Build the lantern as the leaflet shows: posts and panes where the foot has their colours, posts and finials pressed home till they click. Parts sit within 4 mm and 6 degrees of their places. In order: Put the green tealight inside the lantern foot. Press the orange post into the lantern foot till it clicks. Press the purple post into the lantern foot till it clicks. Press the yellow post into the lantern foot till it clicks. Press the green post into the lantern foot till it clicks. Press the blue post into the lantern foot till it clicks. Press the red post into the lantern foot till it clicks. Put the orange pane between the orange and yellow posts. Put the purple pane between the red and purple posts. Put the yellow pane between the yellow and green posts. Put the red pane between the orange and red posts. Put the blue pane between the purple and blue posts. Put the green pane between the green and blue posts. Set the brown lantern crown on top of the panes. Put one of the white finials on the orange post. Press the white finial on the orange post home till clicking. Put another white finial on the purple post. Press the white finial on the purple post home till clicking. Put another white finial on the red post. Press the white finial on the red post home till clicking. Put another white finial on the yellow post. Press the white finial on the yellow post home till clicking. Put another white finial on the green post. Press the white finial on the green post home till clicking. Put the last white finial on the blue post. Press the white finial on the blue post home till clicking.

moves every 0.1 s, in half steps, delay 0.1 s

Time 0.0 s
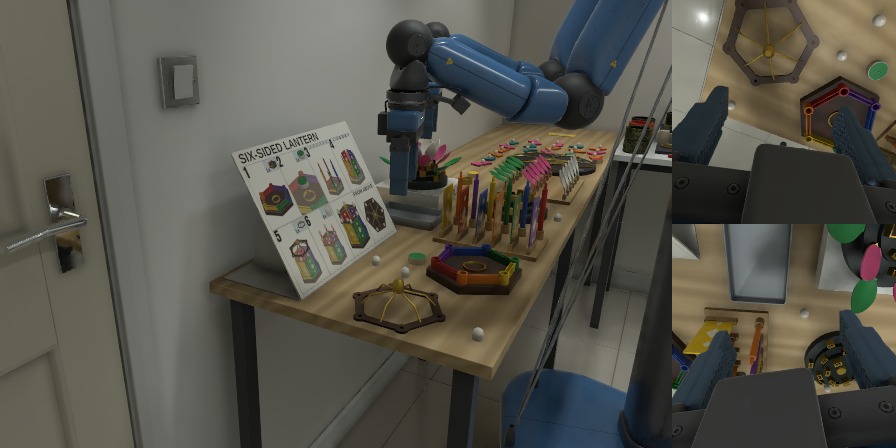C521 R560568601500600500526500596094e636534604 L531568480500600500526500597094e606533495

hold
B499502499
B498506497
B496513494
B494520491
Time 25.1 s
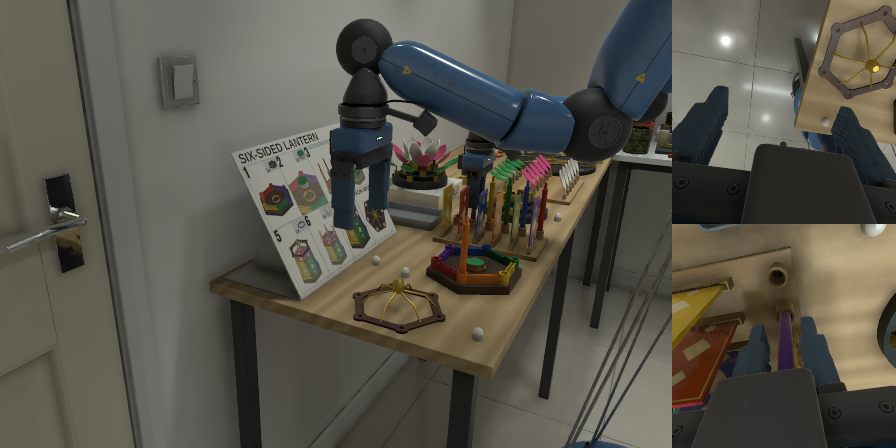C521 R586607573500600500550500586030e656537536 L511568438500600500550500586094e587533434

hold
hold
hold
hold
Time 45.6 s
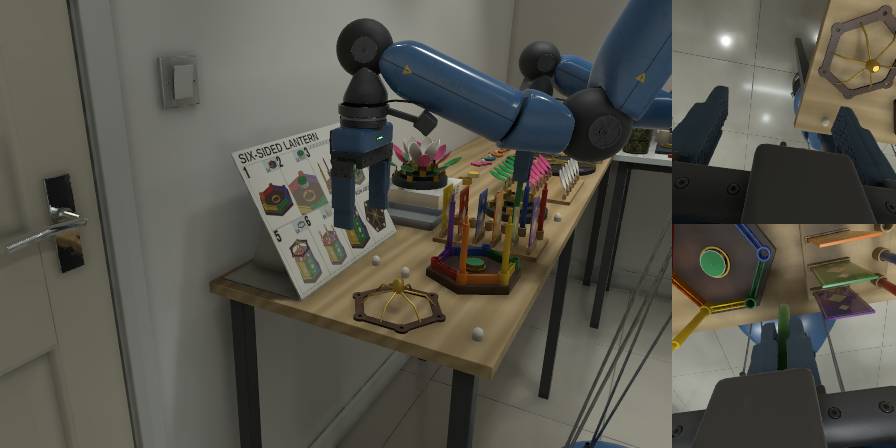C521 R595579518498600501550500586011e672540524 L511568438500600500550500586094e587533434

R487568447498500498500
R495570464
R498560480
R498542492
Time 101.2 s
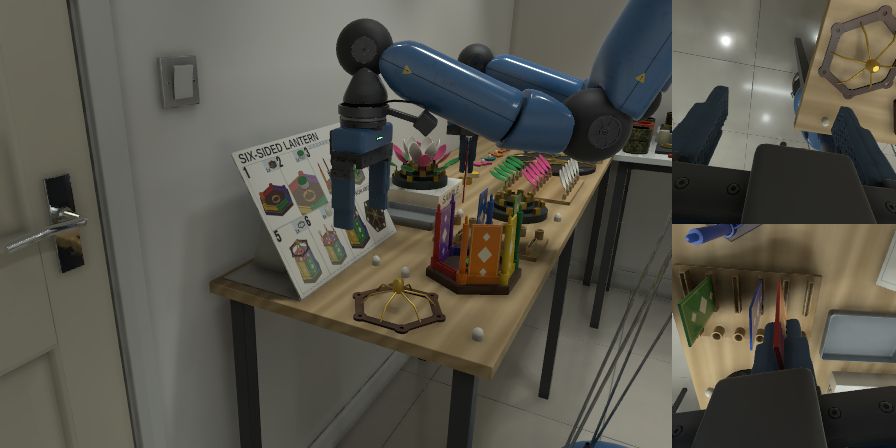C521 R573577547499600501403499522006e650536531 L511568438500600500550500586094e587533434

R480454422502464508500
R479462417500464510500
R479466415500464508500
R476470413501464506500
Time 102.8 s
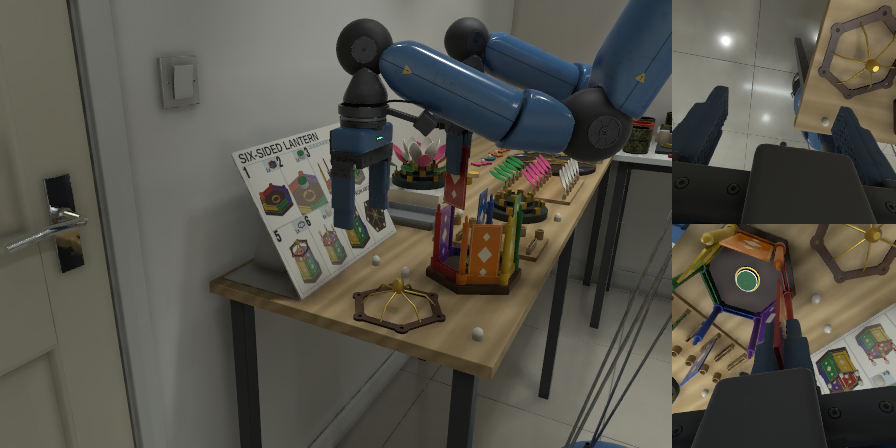C521 R557567499500600501413500451006e633528515 L511568438500600500550500586094e587533434

R498536500
R500562500
R500584500
R500598500
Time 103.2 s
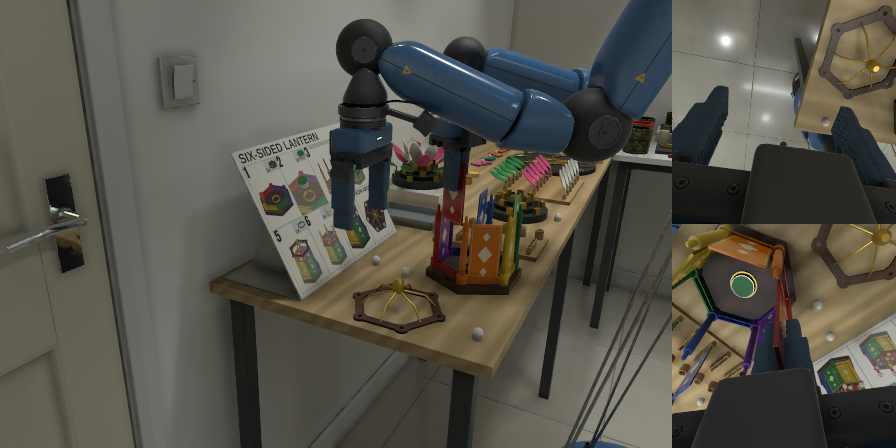C521 R557577499500600501413501451006e634529515 L511568438500600500550500586094e587533434

R500598500
R502578500
R502556500
R500538500
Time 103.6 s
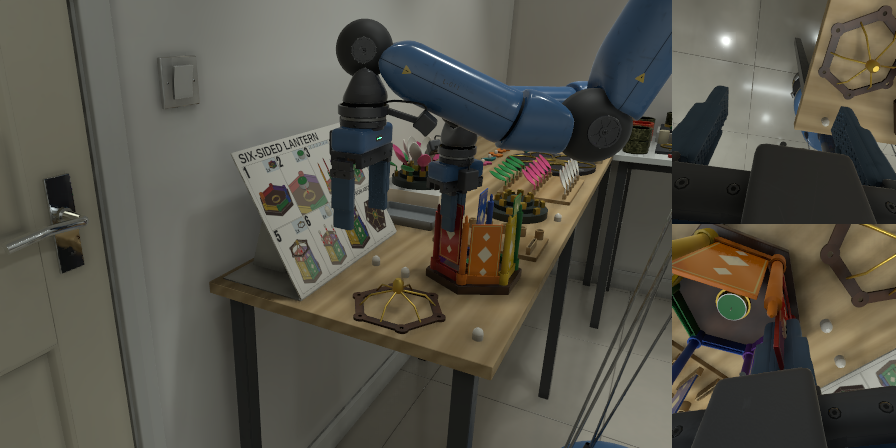C521 R557596499500600501413501451006e635529515 L511568438500600500550500586094e587533434

R500528500
R500522500
R500520500
R500510500
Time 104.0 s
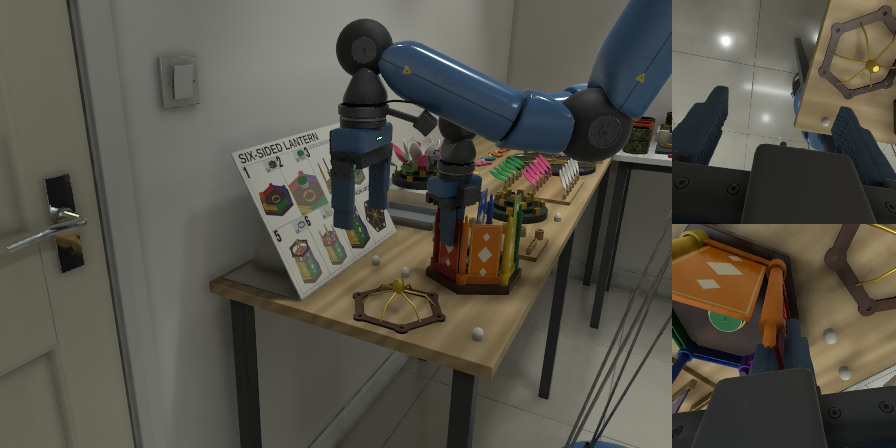C521 R557602499500600501413500451006e634529515 L511568438500600500550500586094e587533434

hold
hold
R500502500500500500518
hold
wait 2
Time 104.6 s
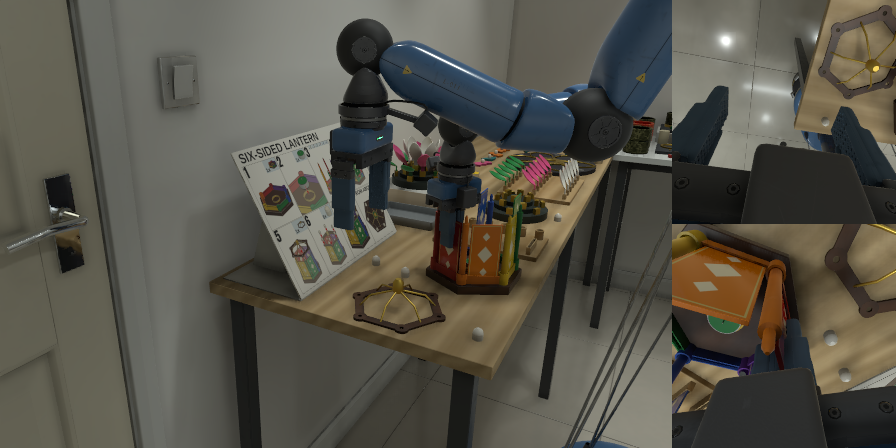C521 R557603499500600501413500451007e634528515 L511568438500600500550500586094e587533434

hold
hold
R502490500
R502474500
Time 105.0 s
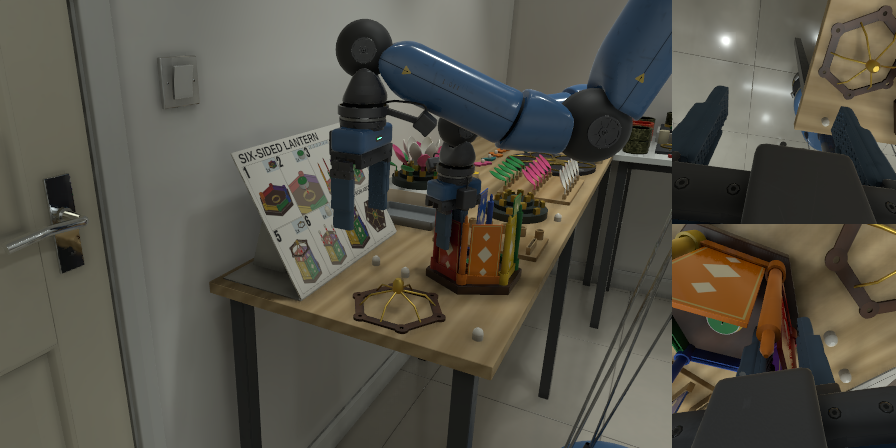C521 R557603499500600501413500451024e634529515 L511568438500600500550500586094e587533434

R502450502500502500500
R500426502500508500500
R504420507500516500500
R509428516500524500500
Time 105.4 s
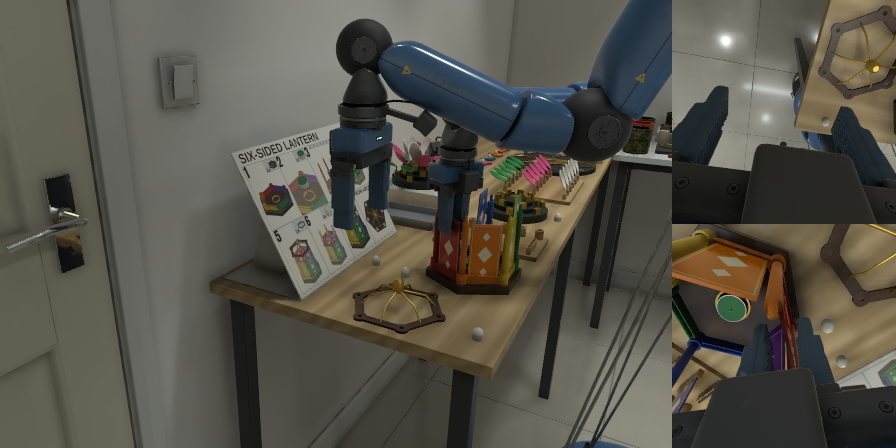C521 R557593499500600501412500453024e635530515 L511568438500600500550500586094e587533434

R517442531500528500500
R526456546500532498500
R533470561500534498500
R537484570500536500500
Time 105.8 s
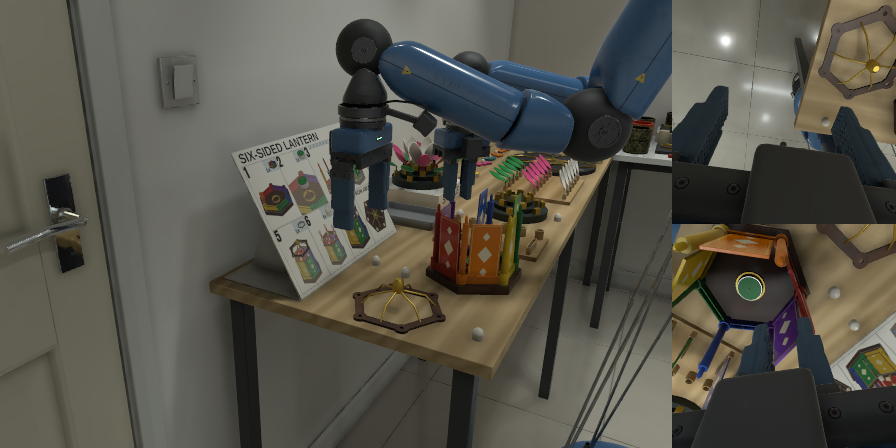C521 R561579507500600500403500475024e641533519 L511568438500600500550500586094e587533434

R539496574500536500500
R542506575500538500500
R540512576500538500500
R539514574500536500500
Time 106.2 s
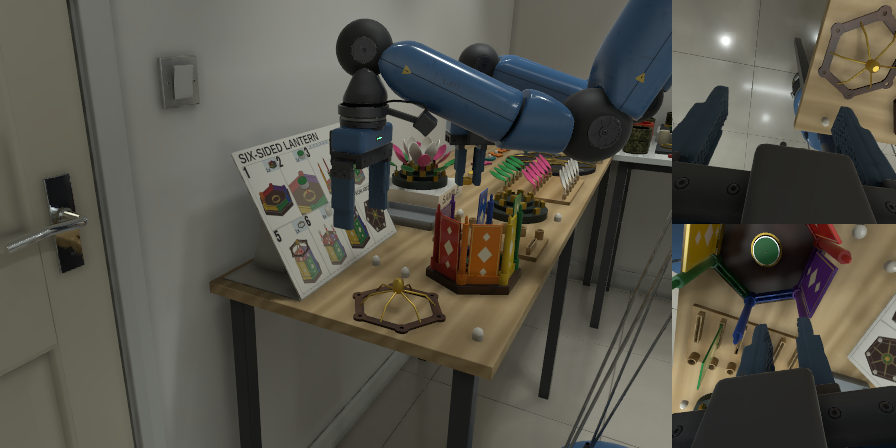C521 R569578521499600500400499500024e648535524 L511568438500600500550500586094e587533434

R539516574500536500500
R539518574502538500500
R539520574502538498500
R537522570500536500500
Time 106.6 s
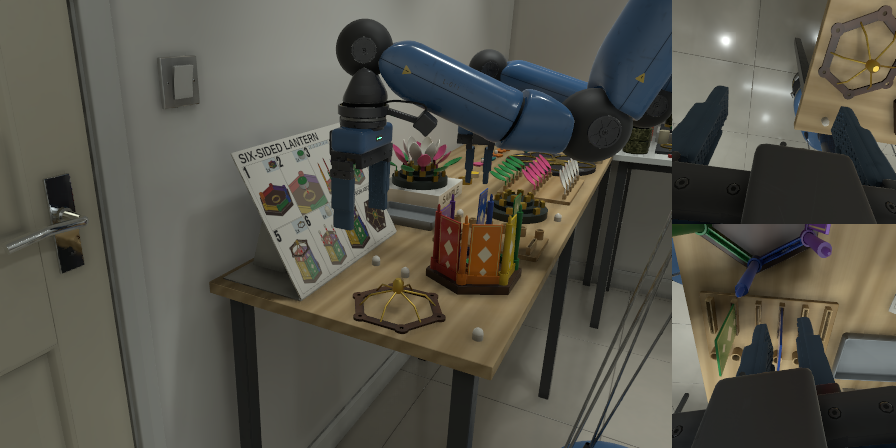C521 R578582538499600500404499528024e656538527 L511568438500600500550500586094e587533434

R530522557500530500500
R520520537502520500500
R510514518502510500500
R503506505500504500500
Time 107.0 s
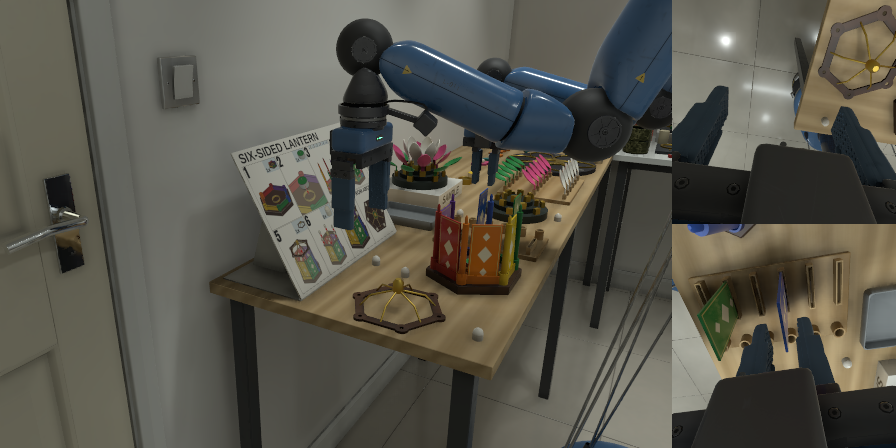C521 R584586550500600500413500549024e661539529 L511568438500600500550500586094e587533434

hold
hold
hold
R502514502502502500500
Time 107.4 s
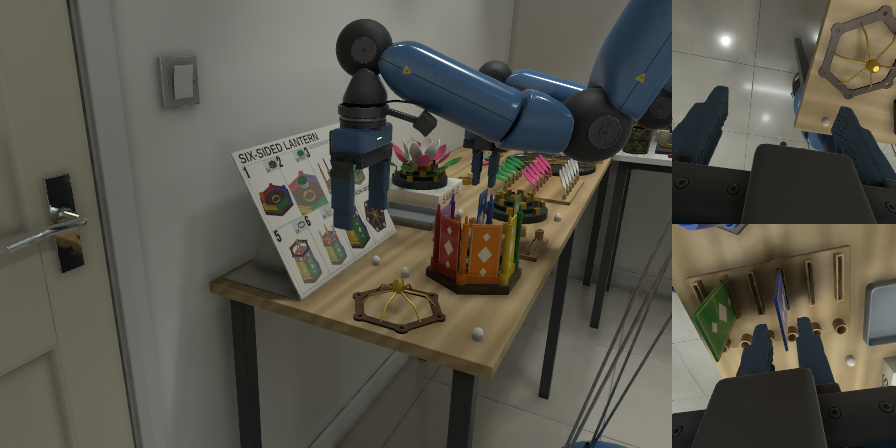C521 R584587551500600500414500550024e661539529 L511568438500600500550500586094e587533434

R502534502
R502558500
R500570500
R500560500
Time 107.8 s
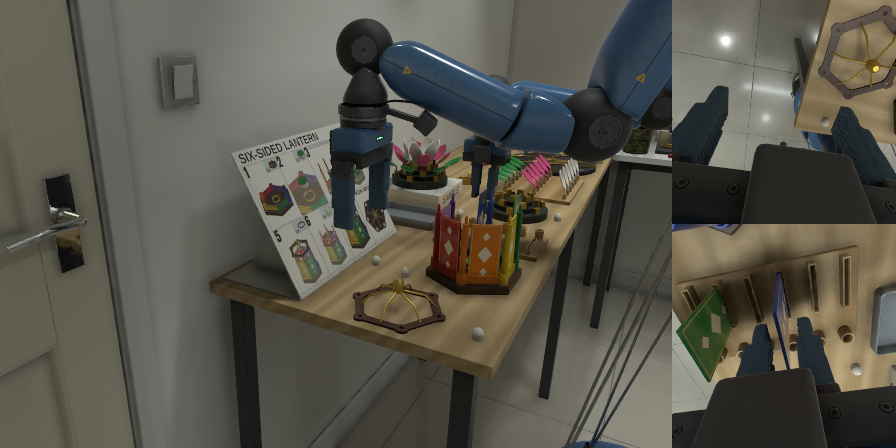C521 R585597551500600501414500551024e662539529 L511568438500600500550500586094e587533434

R500538500500500500500
R500518500
hold
hold
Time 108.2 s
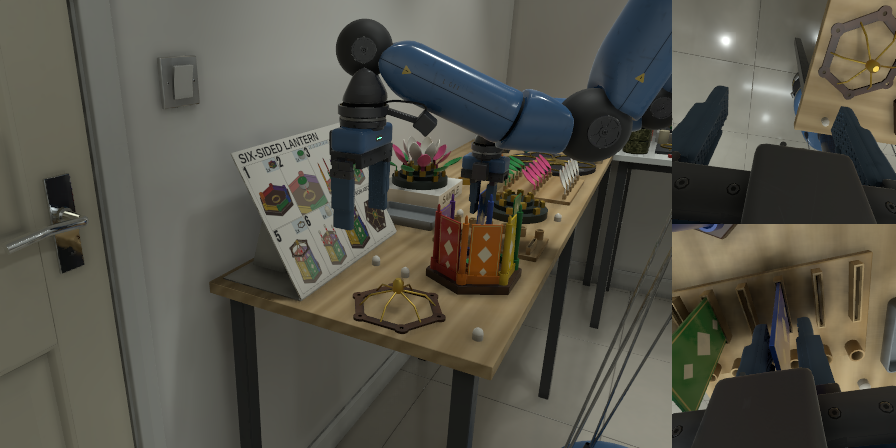C521 R585604551500600501414500551024e661539529 L511568438500600500550500586094e587533434

R500498500500500500495
hold
hold
R500500500500500500495
hold
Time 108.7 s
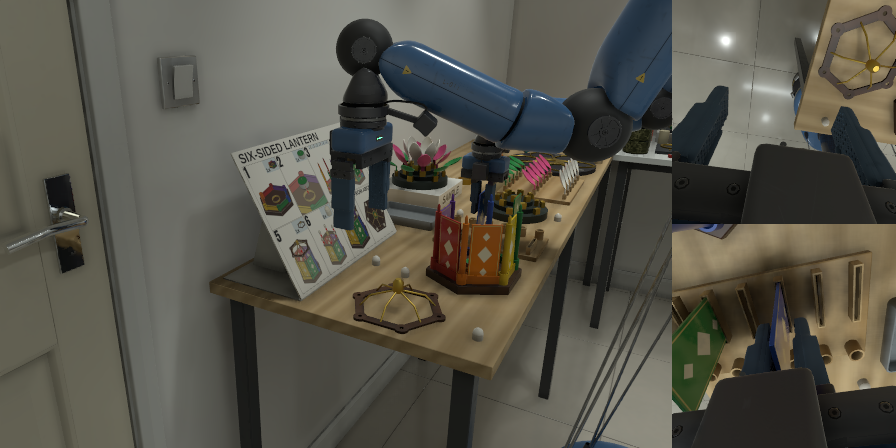C521 R585604551500600501414500551015e661539529 L511568438500600500550500586094e587533434

R502498500500500500495
hold
R500500500500500500497
hold
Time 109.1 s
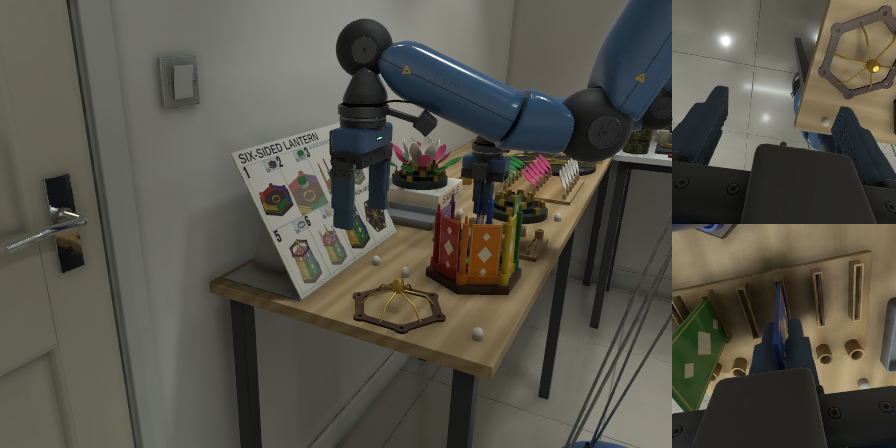C521 R585604551500600501414500551009e661539529 L511568438500600500550500586094e587533434

hold
hold
R500500500500500500497
hold
hold
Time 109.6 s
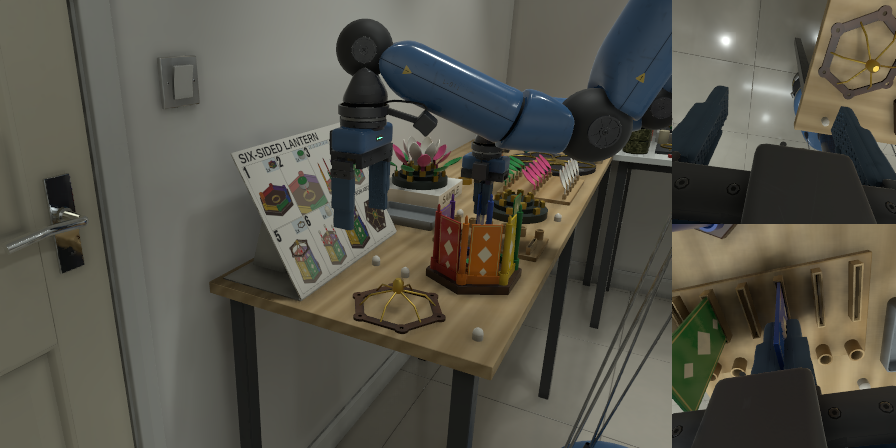C521 R585604551500600501414500551006e661539529 L511568438500600500550500586094e587533434

R500484500
R500466500500502500500
R500448500498512500500
R500438498498522502500
